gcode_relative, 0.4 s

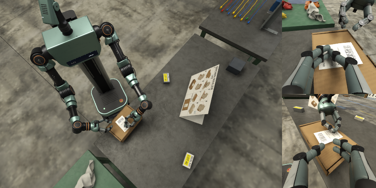R 590 -35 929, 25 87 -43, 97 -20 15, 20, tips 0 -19 145, 12 18 146, -12 18 146. L 641 72 902, 15 -86 -50, -99 -17 -1, 0, tips 0 5 145, 12 -4 146, -12 -3 145. Base. Camera 962 120 2093, -39 13 -91, 44 90 -6

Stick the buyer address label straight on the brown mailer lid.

T1 G91 G1 X7.8 Y1.3 Z-25.7 A-1.6 B7.4 C0.4 S20.4
T2 G91 G1 X0.3 Y0.0 Z-0.2 A0.0 B0.0 C0.0 S0.5
T2 M100 (thumb) 0.0 1.3 0.2
T2 M100 (middle) 0.0 -1.1 -0.3
